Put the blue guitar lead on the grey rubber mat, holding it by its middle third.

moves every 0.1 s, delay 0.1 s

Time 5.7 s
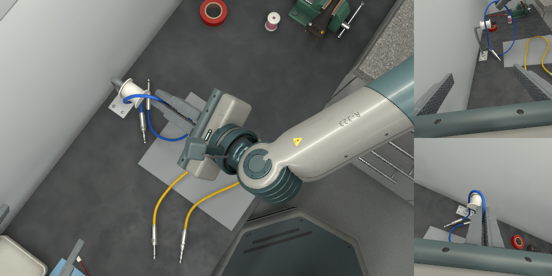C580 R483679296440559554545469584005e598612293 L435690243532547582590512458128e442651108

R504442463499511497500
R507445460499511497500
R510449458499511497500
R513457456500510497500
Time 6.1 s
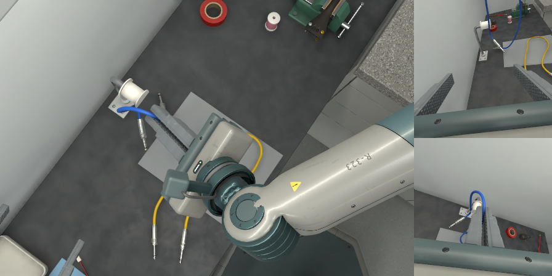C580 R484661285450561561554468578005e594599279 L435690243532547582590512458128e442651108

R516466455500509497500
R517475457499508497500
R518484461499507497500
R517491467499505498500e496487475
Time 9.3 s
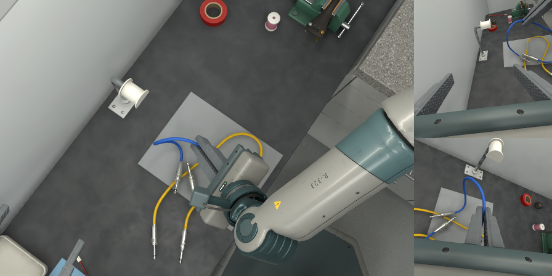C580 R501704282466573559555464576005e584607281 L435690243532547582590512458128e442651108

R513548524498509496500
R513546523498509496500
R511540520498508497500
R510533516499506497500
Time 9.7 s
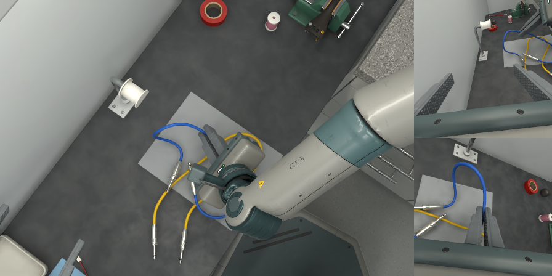C580 R504720290475576561560463571005e579617286 L435690243532547582590512458128e442651108

R508524511499504498500
R506516508500503498500
R504509504
R503504502500501500500
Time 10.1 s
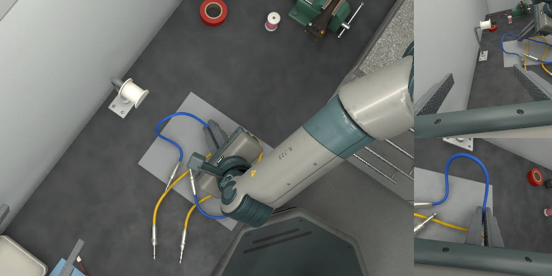C580 R507728295480577561563462568005e577623289 L435690243532547582590512458128e442651108

R502501500
hold
R501499499
hold
R501499499500500500528
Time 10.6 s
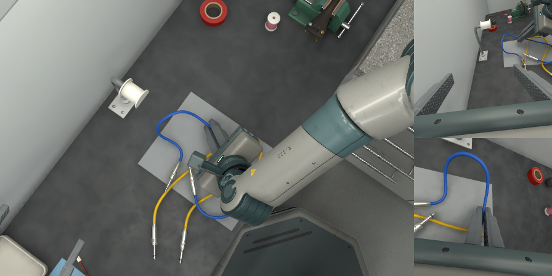C580 R507729295480577561563462568005e577624289 L435690243532547582590512458128e442651108

hold
hold
hold
R501497499500500500511
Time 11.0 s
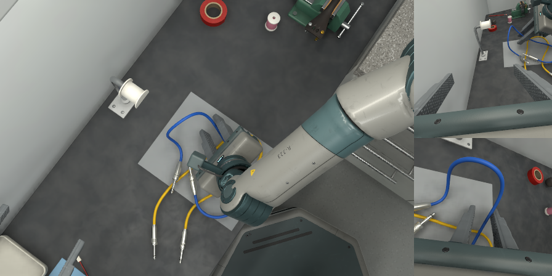C580 R507729295480577561563462568033e577624289 L435690243532547582590512458128e442651108

R501493498
R502486496500500500506
R504478493
R506467492500500500504
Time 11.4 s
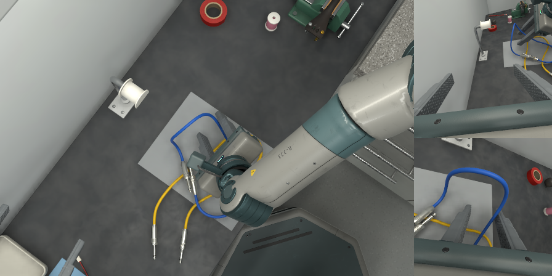C580 R507728295480577561563462568050e577623289 L435690243532547582590512458128e442651108

R507457491
R509448493500500500503e522466489
R511442493
R512440495
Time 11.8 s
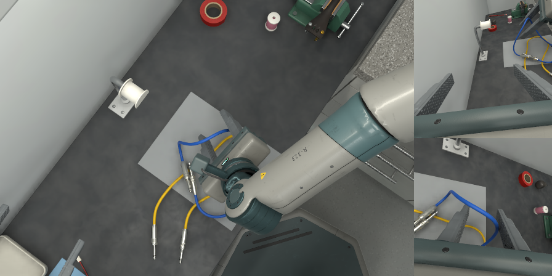C580 R509715292480577561563462568057e583614286 L435690243532547582590512458128e442651108

R511444496
R510453497
R507465498
R505478498
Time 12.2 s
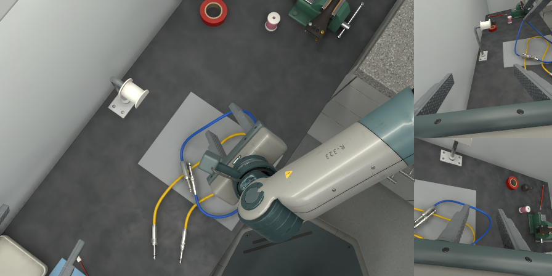C580 R512698291480577561563462568057e592604283 L435690243532547582590512458128e442651108

R503488499
hold
hold
hold
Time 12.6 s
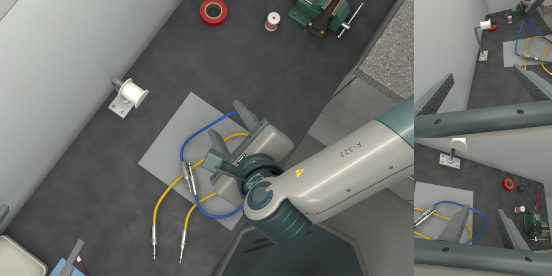C580 R513691290480577561563462568057e595601282 L435690243532547582590512458128e442651108

hold
hold
hold
hold
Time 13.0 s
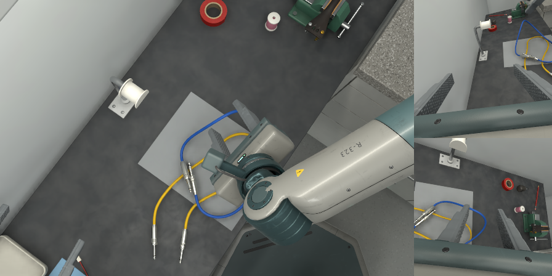C580 R513691290481577561563462568057e595601282 L435690243532547582590512458128e442651108

hold
hold
hold
hold
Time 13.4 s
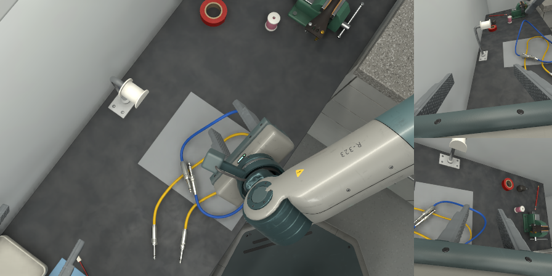C580 R513691290481577561563462568057e595601282 L435690243532547582590512458128e442651108

done
